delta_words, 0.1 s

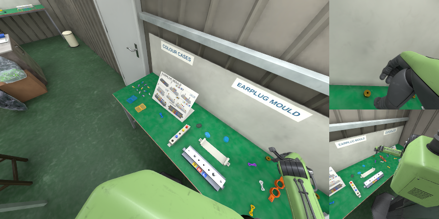R 623 642 133, 18 96 20, 95 -22 22, 40, tips 15 20 124, 24 74 125, 6 74 125, -10 40 66. Base. Camera 825, 0 81 58, 100 0 0

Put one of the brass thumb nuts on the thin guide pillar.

R right 25 up 3 away 9 tipaway 2 cw 8 tipleft 2 open 1t500500500i500500500m500499500r500500501 B500500500
